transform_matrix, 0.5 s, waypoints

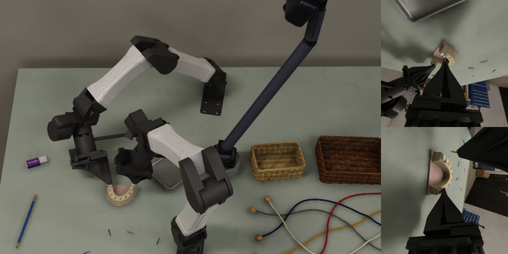R 318 133 861, -37 74 -56, -31 47 83, 0. L 238 138 886, 45 10 -89, -32 94 -6, 2. Camera 25 1143 2385, 5 -63 -77, -99 -13 5
right matrix: -0.876 -0.308 -0.371 0.318 -0.479 0.473 0.739 0.133 -0.052 0.825 -0.562 0.861; gripper: 0.000
left matrix: -0.834 -0.324 0.448 0.238 -0.315 0.944 0.097 0.138 -0.454 -0.060 -0.889 0.886; gripper: 0.002

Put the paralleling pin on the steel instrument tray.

left matrix: -0.825 -0.566 0.007 0.176 -0.565 0.823 -0.053 0.070 0.024 -0.047 -0.999 0.871; gripper: 0.001
